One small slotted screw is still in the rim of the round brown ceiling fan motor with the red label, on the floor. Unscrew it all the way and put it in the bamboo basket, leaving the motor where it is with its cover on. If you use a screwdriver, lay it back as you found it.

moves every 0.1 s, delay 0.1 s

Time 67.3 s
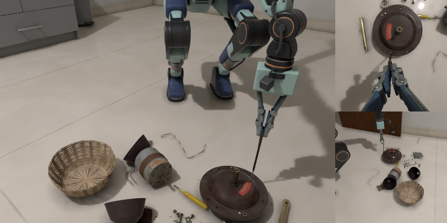C532 R567601401499600497407500537004e531463445

R504496495500551500500
R504496494500552500500e514498499
R502496494500552501500e511499500
R501496494500552501500e513498500
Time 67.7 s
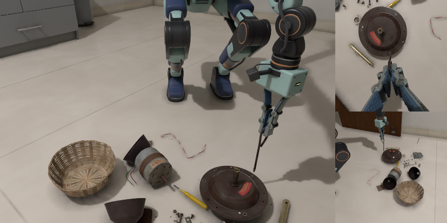C532 R568600399497600499457500590004e537461445

R500497494499552500500e512497500
R499497494499552500500
R498498495500551500500
R497499495500551500500
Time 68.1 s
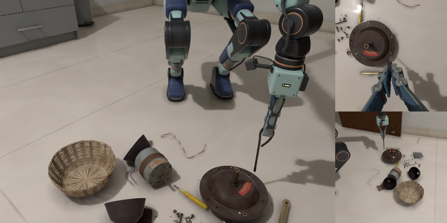C532 R568598396497600501534500594004e542461445

R497500495499552500500
R496500496499552500500
R495500497500552500500
R495500498500552500500
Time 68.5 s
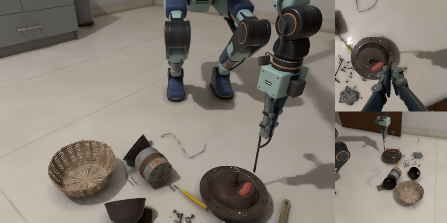C532 R567598395498600503590500543004e545461445

R495500499500552500500
R494499499500549500500
R496500500500531500500
hold
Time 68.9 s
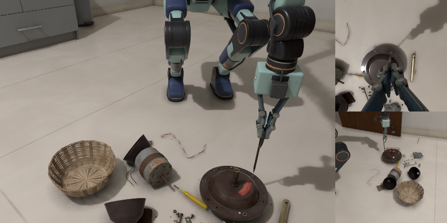C532 R564598394501600504596500472004e548460445

hold
hold
R499500500501517500500
R497500501501534499500
